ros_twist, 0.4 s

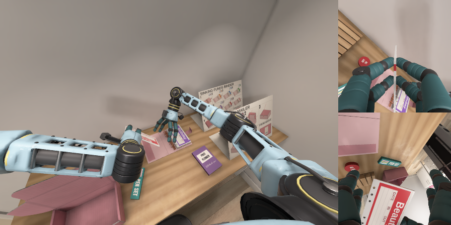R 478 -122 996, -47 51 -72, -88 -33 34, 112, tips 18 -66 131, 19 66 131, -19 66 131, -19 -66 131. L 459 35 1087, 83 5 -56, 45 -64 62, 0, tips 18 8 130, 19 -6 131, -19 -6 131, -19 8 131. Base. Camera 133 -28 1483, 69 -24 -68, -33 -94 0

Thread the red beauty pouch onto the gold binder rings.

right_twist: {linear: {x: 0.063, y: 0.106, z: 0.132}, angular: {x: -0.05, y: 0.41, z: -0.52}}
right_gripper: {position: 0.112}
right_thumb: {thumb_x: 0.000, thumb_y: 0.000, thumb_z: 0.000}
right_index: {index_x: 0.000, index_y: 0.000, index_z: 0.000}
right_middle: {middle_x: 0.000, middle_y: 0.000, middle_z: 0.000}
right_ring: {ring_x: 0.000, ring_y: 0.000, ring_z: 0.000}
left_twist: {linear: {x: 0.000, y: 0.001, z: 0.000}, angular: {x: 0.00, y: 0.00, z: 0.00}}
left_gripper: {position: 0.000}
left_thumb: {thumb_x: 0.000, thumb_y: 0.000, thumb_z: 0.000}
left_index: {index_x: 0.000, index_y: 0.000, index_z: 0.000}
left_middle: {middle_x: 0.000, middle_y: 0.000, middle_z: 0.000}
left_ring: {ring_x: 0.000, ring_y: 0.000, ring_z: 0.000}
cmd_vel: {linear: {x: 0.000, y: 0.000}, angular: {z: 0.000}}
